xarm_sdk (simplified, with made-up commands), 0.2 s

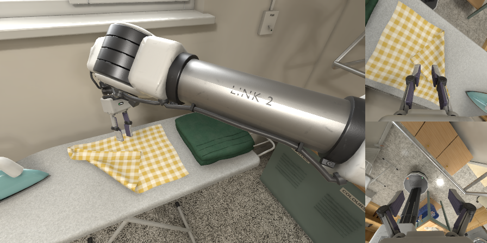R 564 -247 1330, 0 0 -100, 0 -100 0, 96. L 254 782 999, -25 -28 -93, -94 30 16, 26. Camera -124 451 1461, 72 24 -64, 35 -94 4
right.set_servo_cartesian([563.6, -246.8, 1330.1, 179.9, 0.1, 0.0])
right.set_gripper_position(850)
left.set_servo_cartesian([254.1, 782.4, 998.7, 170.0, -19.7, -104.2])
left.set_gripper_position(233)

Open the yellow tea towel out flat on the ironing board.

right.set_servo_cartesian([563.6, -247.1, 1330.1, 180.0, 0.1, 0.0])
left.set_servo_cartesian([260.1, 781.0, 984.2, 164.5, -12.6, -89.4])
